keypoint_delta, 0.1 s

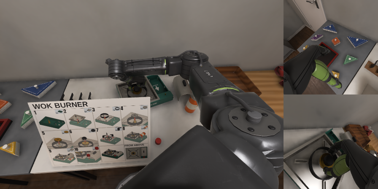R -29 523 476, 1 100 1, 76 -1 65, 48, tips 15 15 124, 23 79 125, 6 78 125, -10 40 66, -22 39 59. L -614 294 208, 35 91 21, 88 -25 -40, 96, tips 15 12 123, 21 -106 124, 4 -106 125, -13 -107 122, -28 -104 102. Base. Head -36 51. Camera 615, 0 78 63, 100 0 0

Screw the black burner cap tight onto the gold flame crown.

R501500500505500500491501501t500500500i500501500m500500500r500500500l500500500 L500500500t500500500 B500500500
